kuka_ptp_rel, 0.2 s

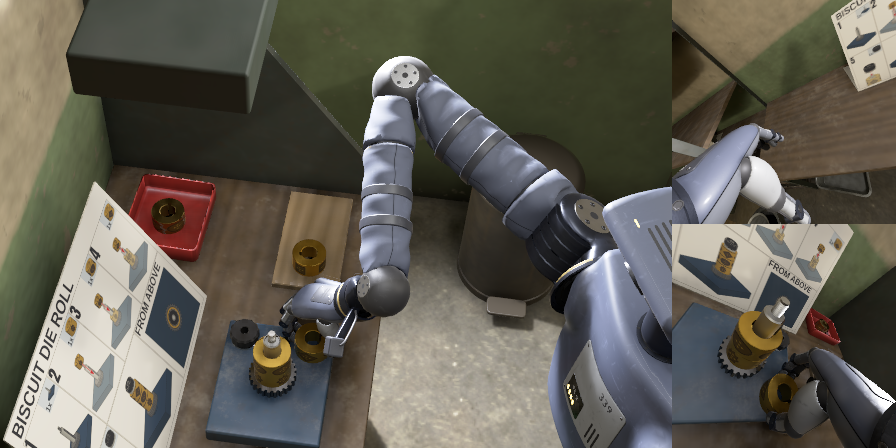R joints 113 59 -126 136 56 -91 124, 426 -286 52, 0 0 -100, 71 -70 0, 49, tips 15 13 124, 24 77 125, 6 77 125, -10 40 64, -21 40 57. L joints 98 60 -63 118 78 -97 54, 488 251 271, 0 0 -100, -100 0 0, 96, tips 15 12 123, 21 -106 124, 4 -106 125, -13 -107 122, -28 -104 102. Torso joints 526. Base. Camera 654 611 1520, -17 -59 -79, -97 24 3

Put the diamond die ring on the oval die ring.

R: GRIP(33.9)
R: SET_thumb({thumb_x 0.4, thumb_y 2.0, thumb_z -1.2})
R: SET_index({index_x 0.6, index_y -4.8, index_z -0.7})
R: SET_middle({middle_x 0.3, middle_y -3.5, middle_z -0.6})
R: SET_ring({ring_x 0.0, ring_y -0.1, ring_z -2.5})
R: SET_little({little_x 0.8, little_y 0.0, little_z -1.2})
